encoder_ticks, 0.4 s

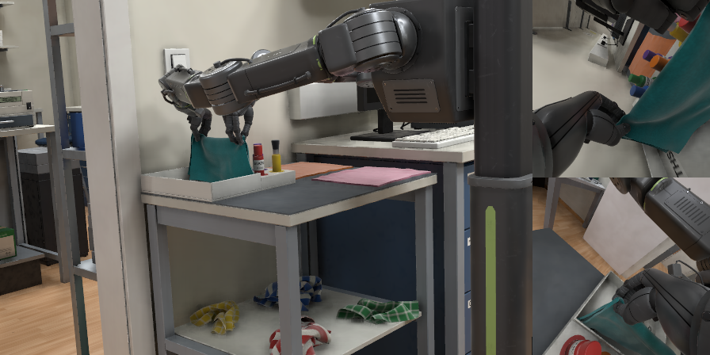R joints 80 9 -79 68 98 -64 -36, 543 99 928, 0 0 -100, -1 100 0, 0, tips 13 38 102, 21 49 105, 5 48 104, -9 36 47, -19 35 42. L joints 73 23 -65 51 100 -53 -77, 712 99 928, 44 -10 -89, -12 98 -16, 0, tips 16 -39 101, 19 -50 105, 5 -47 104, -9 -36 47, -18 -35 42. Torso joints 678. Base. Camera -671 1260 1095, 69 -71 -15, -72 -69 -5
2954,2148,1153,2824,3158,1316,1633,0,13,38,102,21,49,105,5,48,104,-9,36,47,-19,35,42,2884,2308,1313,2628,3186,1447,1177,0,16,-39,101,19,-50,105,5,-47,104,-9,-36,47,-18,-35,42,678,0,0,2048

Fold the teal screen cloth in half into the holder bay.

2945,2140,1150,2812,3154,1322,1627,0,19,71,78,16,26,93,3,28,92,-9,36,47,-18,35,42,2833,2329,1359,2655,3219,1493,1125,0,20,-71,79,16,-28,94,4,-29,92,-9,-35,47,-18,-35,43,678,0,0,2048
